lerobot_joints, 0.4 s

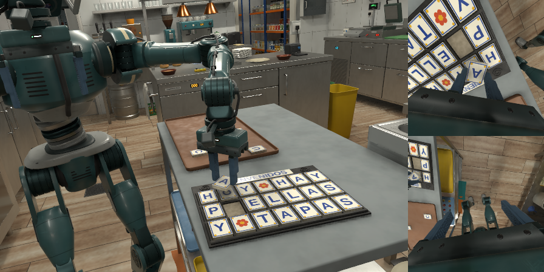R joints 99 21 -66 95 -78 115 -101, 412 -61 302, 0 0 -100, 0 -100 0, 110. L joints 90 40 -101 79 92 -80 -28, 539 242 54, -1 0 -100, -93 -38 1, 39. Torso joints 409. Base. Camera 1047 -122 404, -79 50 -36, 56 82 -9
{"right_j1.pos": 99.0, "right_j2.pos": 20.7, "right_j3.pos": -66.5, "right_j4.pos": 95.3, "right_j5.pos": -78.1, "right_j6.pos": 115.4, "right_j7.pos": -101.0, "right_grip.pos": 100, "left_j1.pos": 89.8, "left_j2.pos": 39.9, "left_j3.pos": -100.9, "left_j4.pos": 79.4, "left_j5.pos": 92.1, "left_j6.pos": -79.7, "left_j7.pos": -28.5, "left_grip.pos": 35, "t1.pos": 408.5, "forward.pos": 0.0, "left.pos": 0.0, "turn_left.pos": 0.0}

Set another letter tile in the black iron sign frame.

{"right_j1.pos": 98.5, "right_j2.pos": 21.0, "right_j3.pos": -66.7, "right_j4.pos": 95.9, "right_j5.pos": -78.4, "right_j6.pos": 115.0, "right_j7.pos": -100.8, "right_grip.pos": 100, "left_j1.pos": 87.8, "left_j2.pos": 29.6, "left_j3.pos": -100.2, "left_j4.pos": 62.8, "left_j5.pos": 93.3, "left_j6.pos": -79.7, "left_j7.pos": -1.5, "left_grip.pos": 27, "t1.pos": 413.2, "forward.pos": 0.2, "left.pos": -0.1, "turn_left.pos": 0.0}
